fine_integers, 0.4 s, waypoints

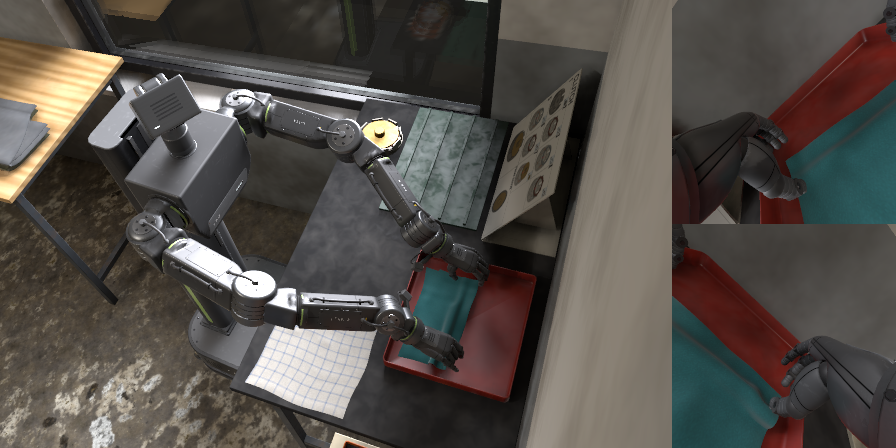R 766 -136 47, 17 2 -99, 98 7 17, 32, tips 8 17 104, 17 76 105, 3 48 105, -11 48 102, -24 78 91. L 753 72 46, 17 2 -99, -98 -7 -17, 52, tips 13 -7 104, 18 -72 105, 3 -72 105, -11 -72 102, -23 -73 91. Base. Camera 949 -679 1422, -35 47 -81, 90 42 -14
76569,-13639,4718,20552,22135,1931,3220,752,1726,10374,1735,7602,10538,314,4809,10540,-1055,4792,10187,-2361,7816,9060,75280,7233,4613,-22015,20502,-1690,5198,1274,-698,10434,1789,-7161,10488,324,-7153,10473,-1053,-7155,10194,-2307,-7327,9139,0,0,0

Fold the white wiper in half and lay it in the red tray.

76888,-13569,7832,20545,22125,1929,3226,747,1734,10375,1731,7621,10536,310,4827,10548,-1061,4793,10184,-2318,7847,9046,75574,7293,7773,-22012,20487,-1712,5201,1288,-688,10419,1786,-7067,10491,352,-7260,10553,-1047,-7149,10175,-2298,-7338,9134,46,-41,-2
